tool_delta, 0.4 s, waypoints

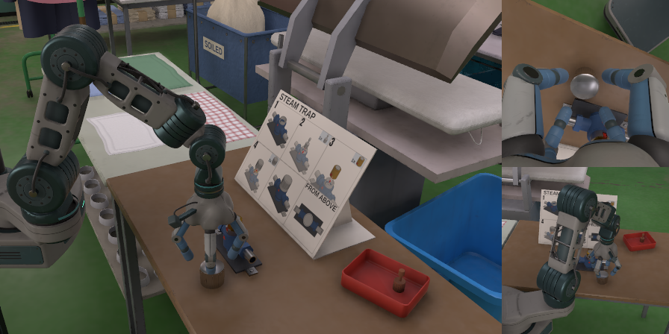R -76 718 893, 0 100 0, -8 0 100, 74, tips 0 -47 157, 46 0 157, 0 46 158, -46 0 158. Base. Camera 799, 1 49 87, 100 -2 0

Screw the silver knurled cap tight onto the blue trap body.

R498501546500499500501t500500501i500500500m500500500r500500500 B500500500
